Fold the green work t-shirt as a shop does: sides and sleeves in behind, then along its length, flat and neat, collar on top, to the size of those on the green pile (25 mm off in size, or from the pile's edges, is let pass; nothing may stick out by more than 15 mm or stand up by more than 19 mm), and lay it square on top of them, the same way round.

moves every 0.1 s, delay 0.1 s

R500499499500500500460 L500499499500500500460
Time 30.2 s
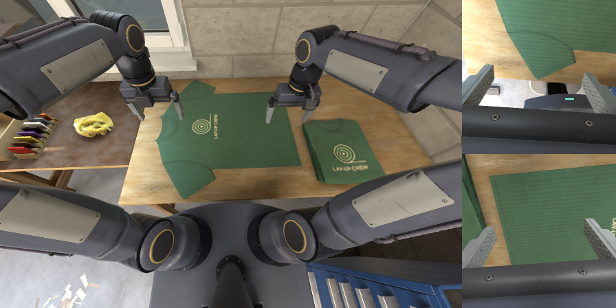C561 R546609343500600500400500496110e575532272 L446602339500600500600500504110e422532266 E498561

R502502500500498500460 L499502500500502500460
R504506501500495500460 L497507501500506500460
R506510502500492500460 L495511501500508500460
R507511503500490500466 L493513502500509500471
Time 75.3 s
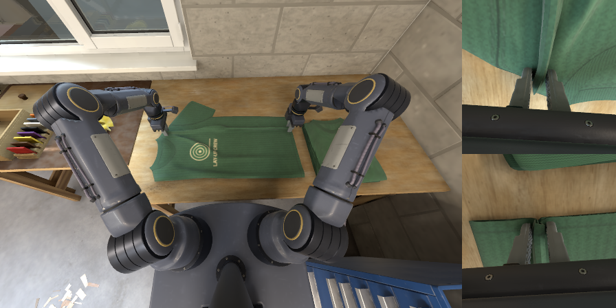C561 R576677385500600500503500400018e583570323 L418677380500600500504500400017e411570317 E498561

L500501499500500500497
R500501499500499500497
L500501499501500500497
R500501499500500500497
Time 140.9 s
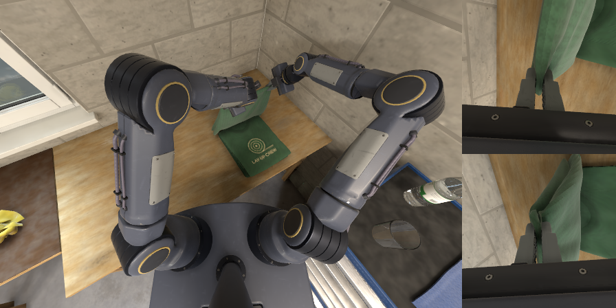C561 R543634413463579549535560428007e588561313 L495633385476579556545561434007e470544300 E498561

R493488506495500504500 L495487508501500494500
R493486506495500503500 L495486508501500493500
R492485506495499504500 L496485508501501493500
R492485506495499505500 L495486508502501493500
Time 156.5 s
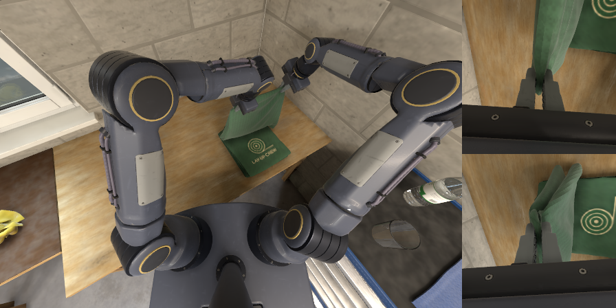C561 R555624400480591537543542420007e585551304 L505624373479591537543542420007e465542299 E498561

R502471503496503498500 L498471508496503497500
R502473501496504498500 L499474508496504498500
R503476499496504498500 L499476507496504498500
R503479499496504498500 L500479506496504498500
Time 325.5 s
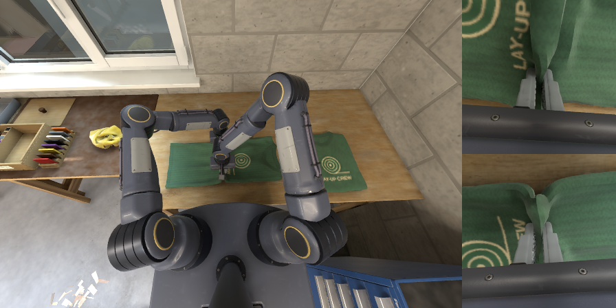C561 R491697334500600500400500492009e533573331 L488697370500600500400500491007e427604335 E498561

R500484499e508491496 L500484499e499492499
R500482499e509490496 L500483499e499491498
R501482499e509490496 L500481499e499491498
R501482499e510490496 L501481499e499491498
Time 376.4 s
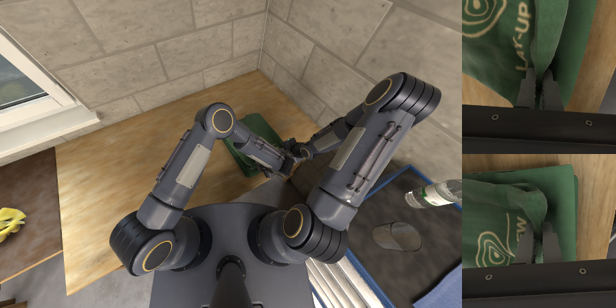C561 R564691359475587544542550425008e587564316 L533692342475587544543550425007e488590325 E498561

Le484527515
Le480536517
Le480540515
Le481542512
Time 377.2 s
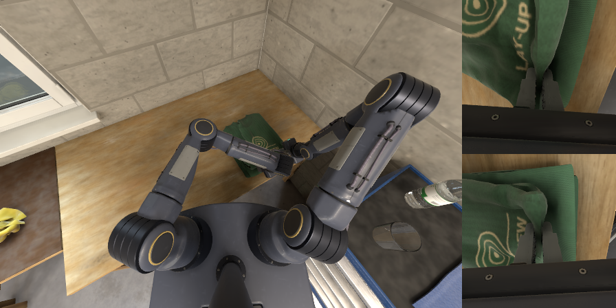C561 R564691359475587544542550425008e587564316 L533692342475587543543550425007e475618334 E498561

Le492545493
Le495536492
hold
hold
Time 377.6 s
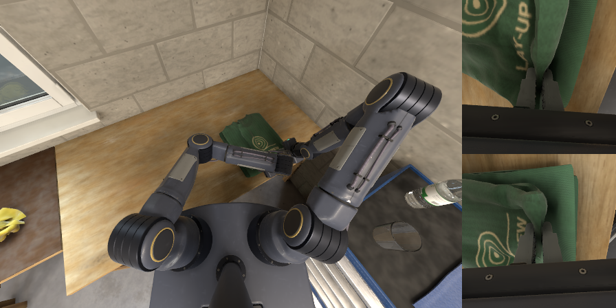C561 R564691359475587544542550425008e587564316 L533692342475587543543550425007e471636331 E498561

hold
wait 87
R499500499
R499502499 L499502499
R499504499 L499504500e501497501
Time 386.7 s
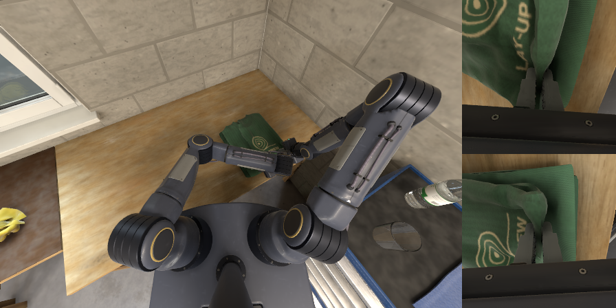C561 R564691359475587544542550425008e587564316 L533692342475587544543550425007e471637331 E498561

R498504500 L499505501e501494502
R498504500 L499504501e502495501
L499503500e500496501
hold
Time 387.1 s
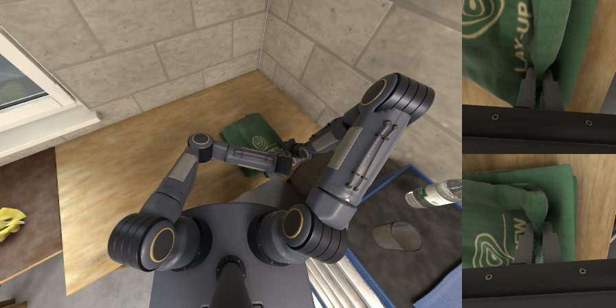C561 R564693359476587544542550424008e586566318 L533693342475586544543550425007e471635332 E498561

R499501500 L499502500
hold
hold
hold
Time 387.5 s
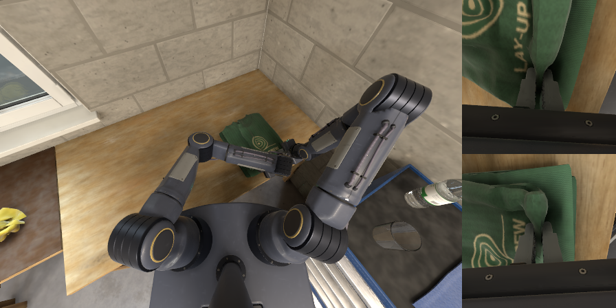C561 R564694359475587544542550425008e586566319 L533694342475586544543550425007e472634332 E498561

hold
hold
L499502500500500500522
hold
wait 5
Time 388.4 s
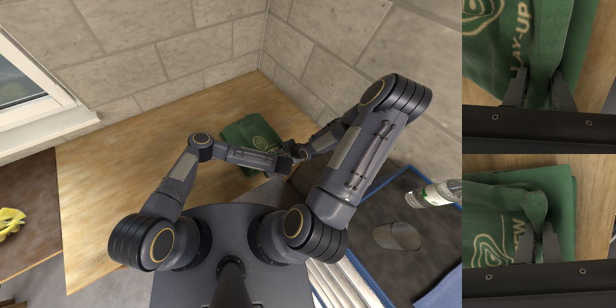C561 R564694359476587544542550425008e586566319 L533694343475586544543550425028e472634332 E498561

hold
L499500500500500499500
L502500501502502497500e497492503
L505500503504504494500e495486505
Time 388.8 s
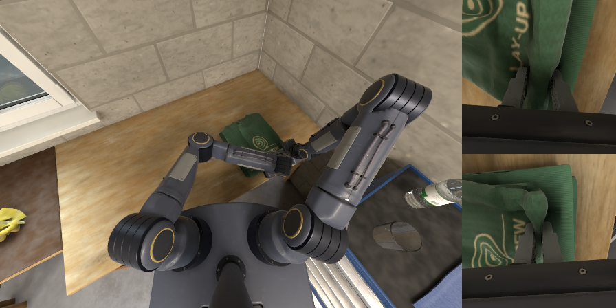C561 R564694359475587544542550425008e586566319 L533694342476587544543550425029e471634332 E498561

L508499504505506491500e493484506
L508499505506506490500e491484506
L509500505507507489500e491481506
L509500505506507489500e493481505
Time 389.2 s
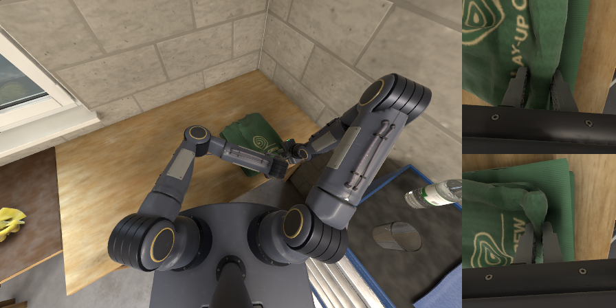C561 R564694359476587544542550425008e586566319 L537694344491585552543550425029e469628334 E498561

L508500504505506491500e494483504
L506500504504504493500e498487502
L503500502503502496500e500492501
hold
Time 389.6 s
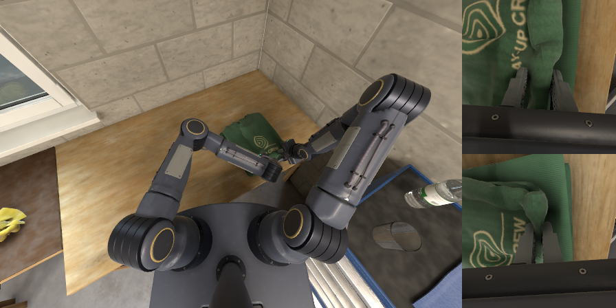C561 R564694359476587544542550425008e586566319 L540694346505582557543550424029e467621336 E498561

hold
R499499499
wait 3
L503500502501500499505
L505500504
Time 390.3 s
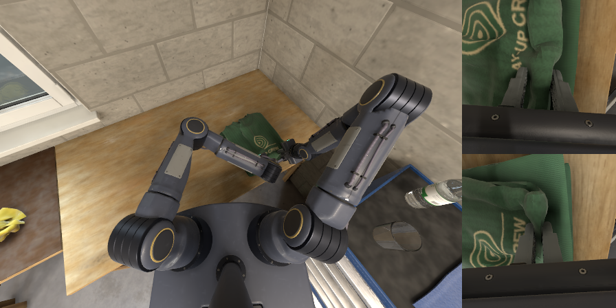C561 R564693359476587544542550425008e586566319 L540693346506582558543550425029e467619336 E498561

L506501504
L507500505500500500500
L507500504
L506501503
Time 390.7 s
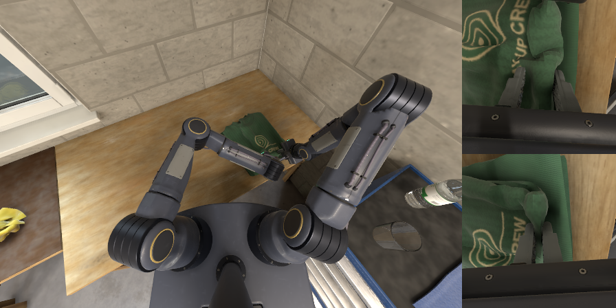C561 R564693359476587544542550425008e586566319 L543693348506582557543550425033e469619336 E498561

L504501502
hold
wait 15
L500500501501500499490
L500500501501500499490
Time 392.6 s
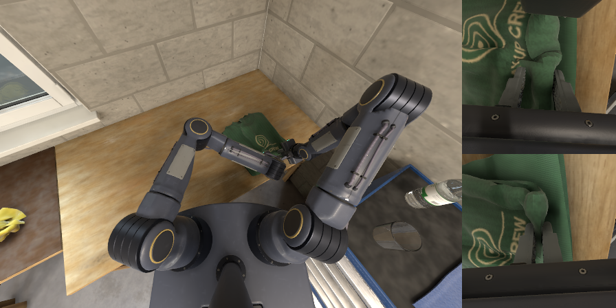C561 R564693359476587544542550425008e586566319 L544693348506582557542550424033e470619335 E498561

L501501501501500499490
hold
hold
L499499499500500500490
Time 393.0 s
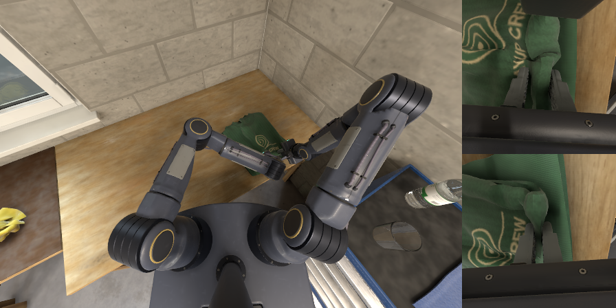C561 R564693359476587544542550425008e586566318 L545693349507581558543550425023e470619335 E498561

L499499499500500500490
L499499499500500500490
hold
L499499499500500500493
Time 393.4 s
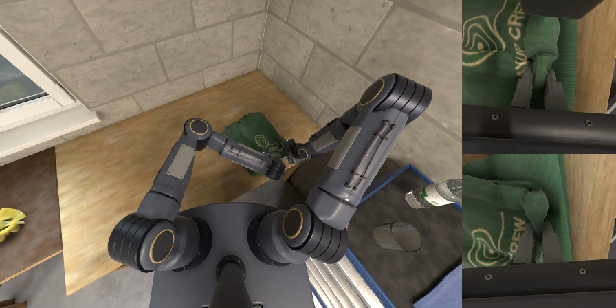C561 R564693359476587544542550425008e586566318 L544693348507581558542550425014e470619335 E498561

L499499499500500500493
L499500499500500500493
L499500499500500500494
L499500499500500500495
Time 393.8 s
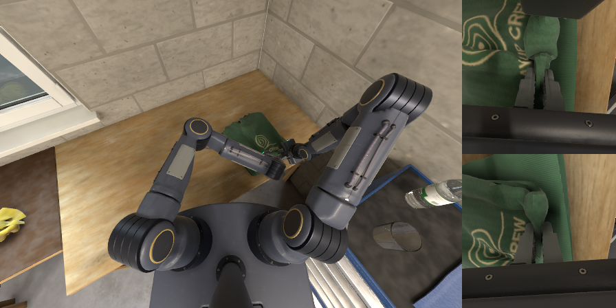C561 R564693359476587544542550425008e586566318 L544693349507581558542550425009e470619335 E498561

hold
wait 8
L497501498
L495501496
L493501495
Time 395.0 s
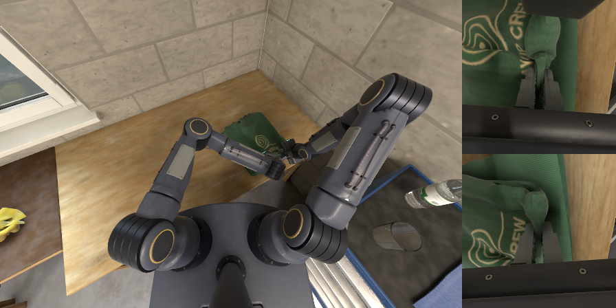C561 R564693359476587544542550425008e586566318 L544693349507581558542550425007e470619335 E498561

L491501494
L490500494
L491500494
L494501496e497505500
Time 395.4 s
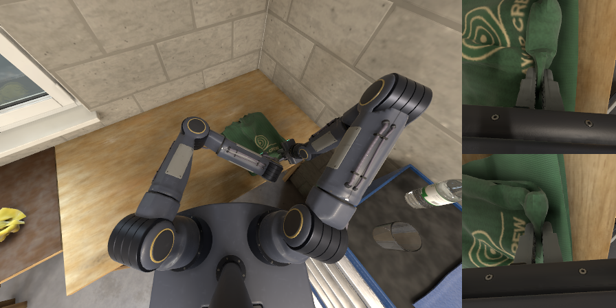C561 R564693359475587544542550425008e586566318 L541693347507581558542550425007e467618336 E498561

hold
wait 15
R499500499500500500526
hold
hold
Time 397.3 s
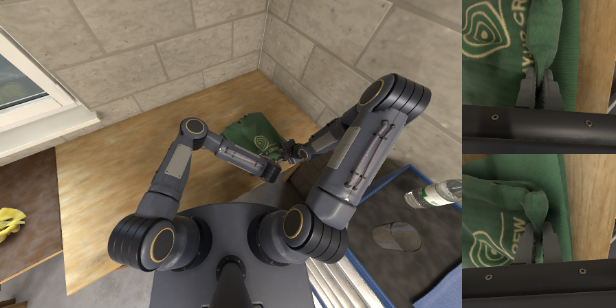C561 R564694359475586544542550425008e586566319 L540693346507581558542550425007e466620336 E498561

hold
hold
hold
hold
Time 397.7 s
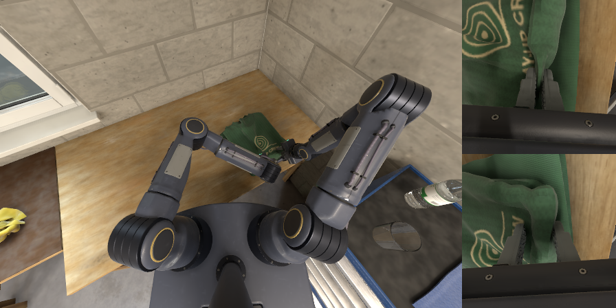C561 R564694359475586544542550425034e586566319 L540693346507581558542550425007e466620336 E498561

hold
R499500499
R497500498499499502500
R494500496498498503500
R491500494497496505500
